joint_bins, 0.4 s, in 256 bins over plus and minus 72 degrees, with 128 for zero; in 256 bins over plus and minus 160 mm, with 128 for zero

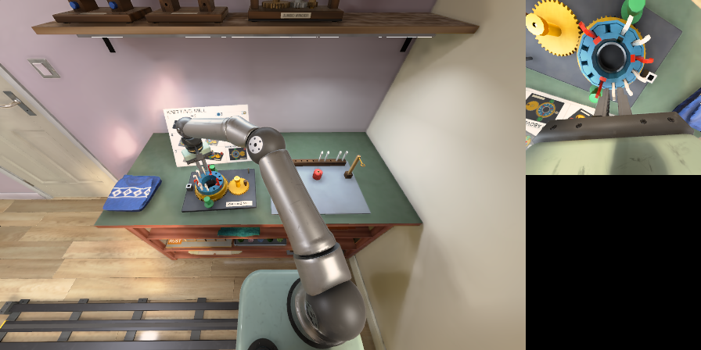R joints -20 62 44 59 -40 72 -155, 561 431 116, 0 0 -100, -56 83 0, 13. Torso joints 516. Base. Head 0 50. Camera 9 150 724, 64 0 -77, 0 -100 0

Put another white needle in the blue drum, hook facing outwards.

128 127 129 127 129 130 128 44 128 128 128 128 128 128
